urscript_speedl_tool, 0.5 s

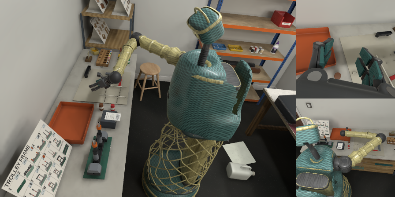R -302 986 1240, -69 63 34, 47 4 88, 69. Base. Camera 1223, 7 65 75, 99 -10 0

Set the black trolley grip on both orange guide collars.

speedl(in_tool([0.084, 0.157, 0.168, -0.32, -0.37, 0.36]), a=5)
rq_move(98)
set_base([0.000, 0.000, 0.000])
